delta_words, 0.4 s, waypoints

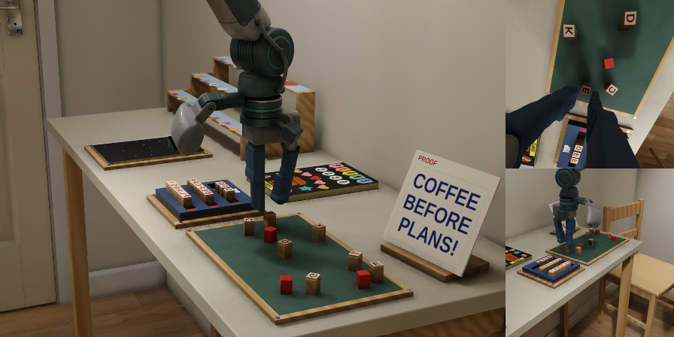R 15 458 1287, 0 100 0, -92 0 -40, 21. Camera 502, 0 30 95, 100 0 0

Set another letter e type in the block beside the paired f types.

R right 2 down 22 away 1
